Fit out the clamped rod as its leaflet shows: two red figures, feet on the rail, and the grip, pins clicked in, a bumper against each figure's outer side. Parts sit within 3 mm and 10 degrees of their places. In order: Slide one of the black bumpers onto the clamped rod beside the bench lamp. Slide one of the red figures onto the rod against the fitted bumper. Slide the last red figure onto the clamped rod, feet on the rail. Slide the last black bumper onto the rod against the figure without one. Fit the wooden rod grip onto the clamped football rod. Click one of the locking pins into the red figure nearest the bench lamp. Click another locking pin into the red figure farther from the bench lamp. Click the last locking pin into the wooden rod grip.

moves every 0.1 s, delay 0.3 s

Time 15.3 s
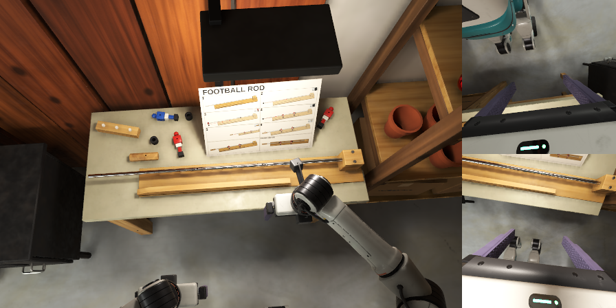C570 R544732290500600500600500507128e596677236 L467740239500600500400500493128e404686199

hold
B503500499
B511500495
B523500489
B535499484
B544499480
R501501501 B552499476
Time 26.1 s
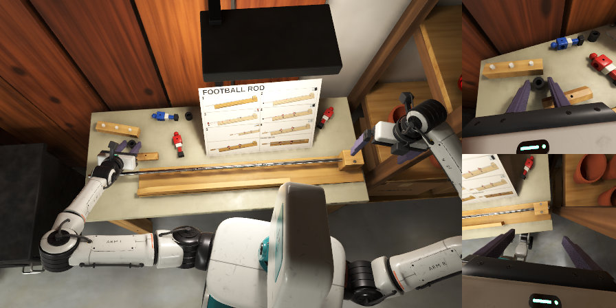C570 R611732334500600500598500481128e644682269 L404802372508571570599500490039e397709264

L500485500500500501500
L500473500
L500471499
L501476500
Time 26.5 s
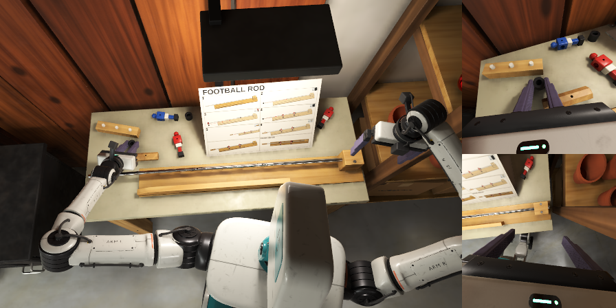C570 R611732334500600500598500481128e644682269 L404802372508571570599500490029e397709264

L500487500
hold
L500500500
hold
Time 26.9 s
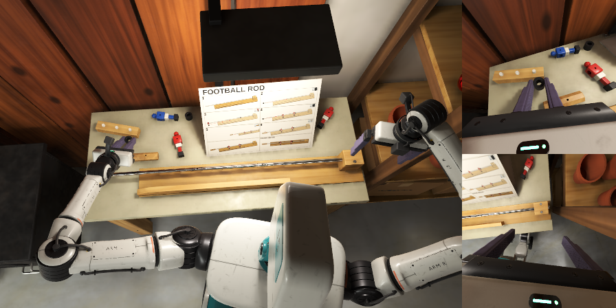C570 R611732334500600500598500481128e644682269 L404791372507571570599501490029e398706259

L500497500
L500484500
L499469499
L497458495496504500500
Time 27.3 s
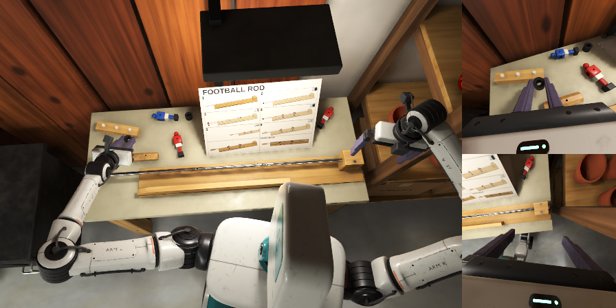C570 R611732334500600500598500481128e644682269 L404789372507571570599501490029e398706258

L495455492491508500500
L493472488487512502500
L490493484483515504500
L488504482482517505500
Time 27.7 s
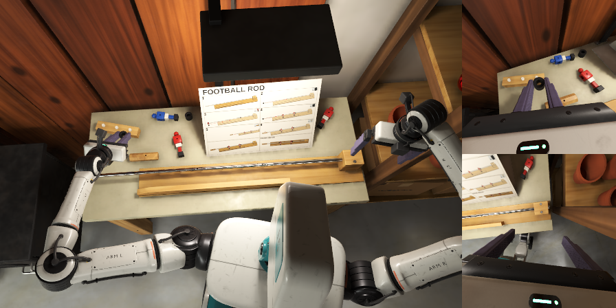C570 R611732334500600500598500481128e644682269 L403775370509574567599501486029e399705253

L487506481482517506500e494509525
L486507481482517508500e495509526
L485507481482517509500e496509527
L484506481483517510500
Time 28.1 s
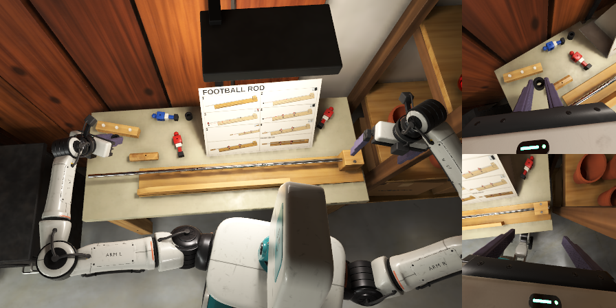C570 R611732334500600500598500481128e644682269 L398771363517588544593500464029e398708258

L483505481484517511500
L483505482485516513500
L482505482485516514500
L482504482486517514500
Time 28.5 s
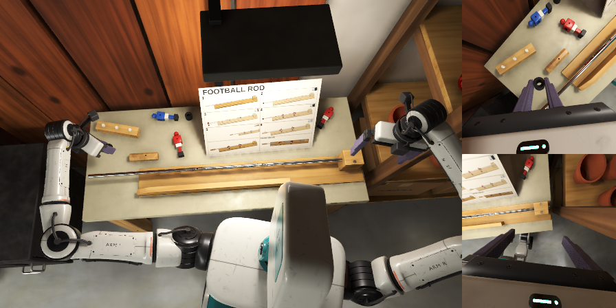C570 R611732334500600500598500481128e644681268 L392774355512598516580500441029e396712269

L482504483488517515500
L481503484489517516500
L481502485489517516500
L481502486490516516500
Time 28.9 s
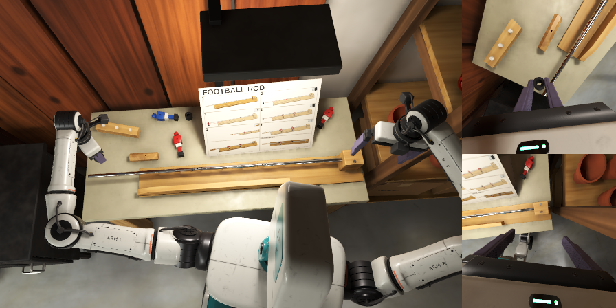C570 R611732334500600500598500481128e644681269 L384776347493600494563500422029e396715276

L480501486492516517500
L480501486493517518500
L481501487494517518500
L481502488496516518500
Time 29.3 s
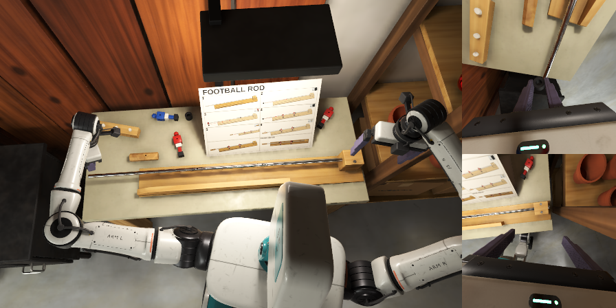C570 R611732334500600500598500481128e644681269 L375777340465592484541500409029e397712276

L483505490497515516500
L488516492498511512500
L493526495499507508500
L497528498
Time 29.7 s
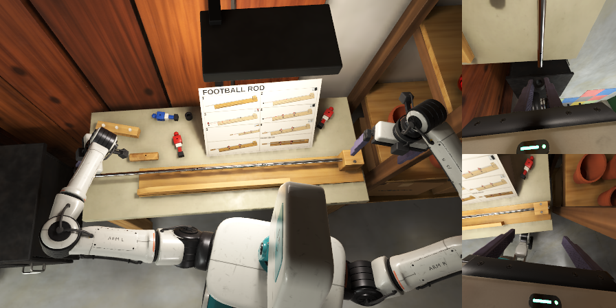C570 R611732334500600500598500481128e644681269 L367777335438578490517500401029e399703271

L499523500
L500513500500500500500
hold
hold
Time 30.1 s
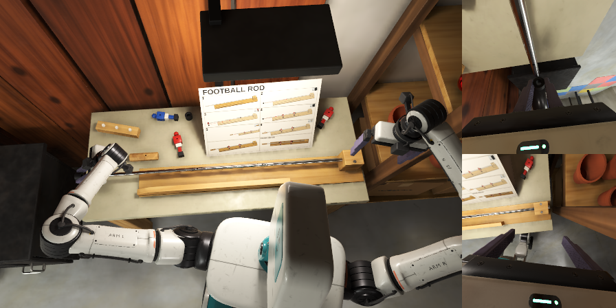C570 R611732334500600500598500481128e644681269 L364788333430571495507500400029e399702272

hold
hold
L506500501500500500507
L512500502
L514500501
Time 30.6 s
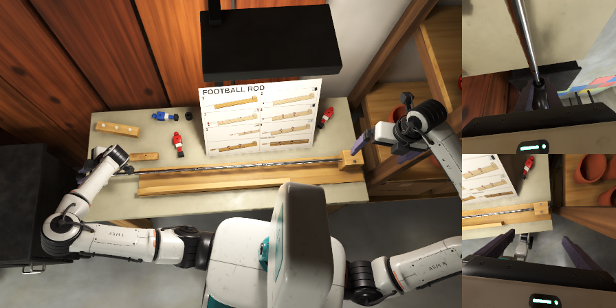C570 R611732334500600500598500481128e644681269 L364790333430571495507500400029e399704273

L514500501
L517500501
L523501501500500499500e497510503
L535501503501500494500
